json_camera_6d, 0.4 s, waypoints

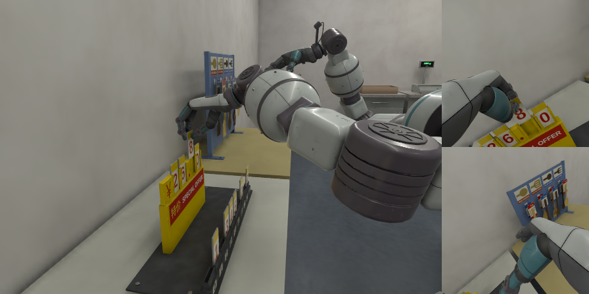R 228 -301 1182, -68 69 -24, -48 -18 86, 119, tips 21 -14 152, 30 130 154, 6 130 155. L -81 -33 902, -34 86 39, 90 42 -14, 0, tips 25 -65 146, 31 -82 157, 6 -82 154. Camera 482, -2 -96 -27
{"right": {"position": [0.228, -0.301, 1.182], "rotation": [-0.549, -0.702, -0.453, -0.479, -0.179, 0.859], "gripper": 0.119, "thumb": [0.021, -0.014, 0.152], "index": [0.030, 0.130, 0.154], "middle": [0.006, 0.130, 0.155]}, "left": {"position": [-0.081, -0.033, 0.902], "rotation": [0.283, -0.299, 0.911, 0.895, 0.424, -0.139], "gripper": 0.000, "thumb": [0.025, -0.065, 0.146], "index": [0.031, -0.082, 0.157], "middle": [0.006, -0.082, 0.154]}}

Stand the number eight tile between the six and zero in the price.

{"right": {"position": [0.227, -0.301, 1.182], "rotation": [-0.549, -0.702, -0.453, -0.479, -0.180, 0.859], "gripper": 0.119, "thumb": [0.021, -0.014, 0.152], "index": [0.030, 0.130, 0.154], "middle": [0.006, 0.130, 0.155]}, "left": {"position": [-0.081, -0.028, 0.903], "rotation": [0.283, -0.300, 0.911, 0.895, 0.423, -0.139], "gripper": 0.000, "thumb": [0.027, -0.080, 0.138], "index": [0.030, -0.073, 0.155], "middle": [0.006, -0.079, 0.153]}}
